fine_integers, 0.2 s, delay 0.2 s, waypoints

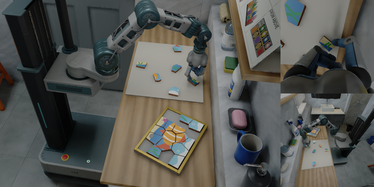R 644 94 57, 1 0 -100, 77 -63 1, 0, tips 0 22 127, 33 0 158, 0 -18 94, -32 0 158. Base. Camera 537 -1071 1047, -11 70 -71, 99 17 2
64406,9371,5721,28368,13425,87,0,0,2249,12696,3264,0,15752,0,-1808,9423,-3210,0,15759,0,0,0

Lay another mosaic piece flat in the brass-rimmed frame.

64442,9344,5011,28370,13425,85,0,0,2828,12063,3299,0,15751,0,-2293,9349,-3220,0,15754,7,1,6
